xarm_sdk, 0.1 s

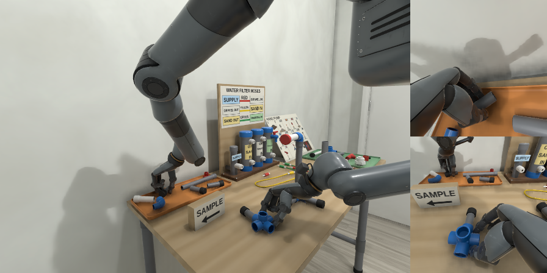R 347 169 17, -27 50 -82, 94 33 -10, 11, tips 17 27 124, 25 65 125, 6 45 65, -13 42 58. L 563 522 21, -1 1 -100, -23 -97 -1, 17, tips 17 -28 124, 25 -62 125, 6 -62 124, -13 -40 66. Camera -173 343 351, 99 1 -16, 1 -100 -4
right.set_servo_cartesian([346.7, 169.1, 16.9, -172.9, -34.0, 105.5])
right.set_gripper_position(98)
right.move_thumb(16.9, 27.3, 123.5)
right.move_index(25.2, 65.2, 124.9)
right.move_middle(5.6, 44.6, 65.2)
right.move_ring(-13.5, 42.2, 57.9)
left.set_servo_cartesian([563.2, 521.6, 20.8, -179.7, 0.5, -13.1])
left.set_gripper_position(153)
left.move_thumb(16.5, -27.8, 123.8)
left.move_index(24.8, -61.5, 124.9)
left.move_middle(5.6, -61.7, 124.5)
left.move_ring(-13.1, -40.2, 66.4)

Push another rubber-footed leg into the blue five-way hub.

right.set_servo_cartesian([346.9, 168.9, 17.0, -172.8, -34.0, 105.4])
right.set_gripper_position(0)
right.move_thumb(17.9, 30.3, 123.5)
right.move_index(25.1, 63.2, 124.9)
right.move_middle(5.6, 43.8, 68.3)
right.move_ring(-13.5, 41.2, 61.9)
left.set_servo_cartesian([563.2, 521.5, 20.3, -179.6, 0.5, -13.1])
left.set_gripper_position(0)
left.move_thumb(22.5, -70.8, 101.8)
left.move_index(22.8, -42.5, 115.9)
left.move_middle(5.6, -40.7, 113.5)
left.move_ring(-13.1, -40.2, 63.4)
